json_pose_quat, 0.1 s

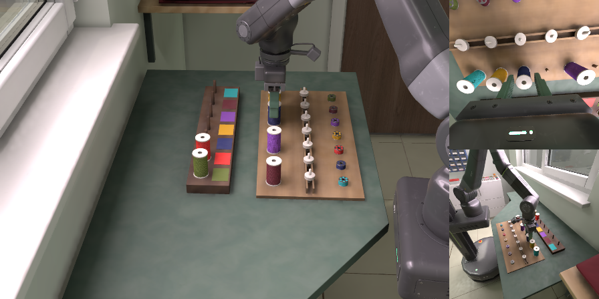R 442 -376 54, 0 0 -100, -11 99 0, 43. Camera 309 893 813, 16 -81 -57, -98 -18 -2
{"arm": {"position": [0.442, -0.376, 0.054], "rotation": [0.001, 0.055, -0.998, -0.001], "gripper": 0.043}}

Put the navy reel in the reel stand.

{"arm": {"rotation": [0.000, 0.055, -0.998, -0.001], "gripper": 0.027}}
